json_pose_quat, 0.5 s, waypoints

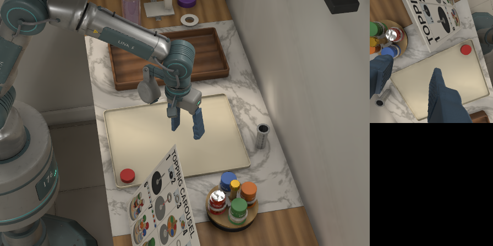R 565 59 309, 0 0 -100, -96 27 0, 58. Base. Camera 806 -996 1589, -13 63 -76, 97 23 3
{"arm": {"position": [0.565, 0.059, 0.309], "rotation": [0.001, -0.603, 0.798, -0.001], "gripper": 0.058}, "base": [0.000, 0.000, 0.000]}

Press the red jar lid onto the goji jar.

{"arm": {"position": [0.443, 0.054, 0.261], "rotation": [-0.002, -0.769, 0.639, 0.001]}}
